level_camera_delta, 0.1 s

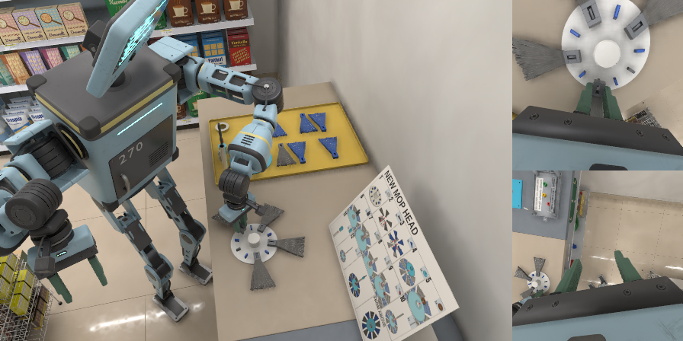R -385 717 369, 17 94 -30, -86 0 -51, 60. L -105 1031 731, 0 100 0, -69 0 -72, 19. Base. Camera 1073, -4 73 69, 100 5 0

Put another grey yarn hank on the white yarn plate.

R500500500 L500513500500500500492 B500500500
